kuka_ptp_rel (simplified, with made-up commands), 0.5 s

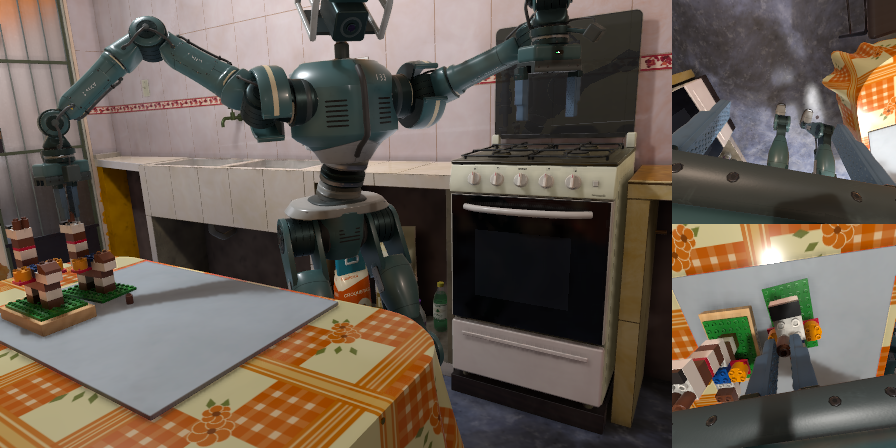R joints 36 137 -104 87 -34 49 -116, -34 -690 204, 1 0 -100, -63 78 -1, 14. L joints 116 37 -102 81 -70 98 -137, 515 213 374, 0 0 -100, 0 -100 0, 110. Torso joints 391. Base. Camera 1267 -522 411, -91 35 -23, 37 93 -6

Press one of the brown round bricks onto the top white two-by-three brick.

R: PTP_REL {A1 0.64, A2 -1.15, A3 -1.00, A4 -0.30, A5 -0.17, A6 -1.06, A7 0.07}
R: GRIP(0.2)
L: PTP_REL {A1 0.01, A2 -0.06, A3 0.00, A4 -0.01, A5 0.00, A6 0.01, A7 0.05}
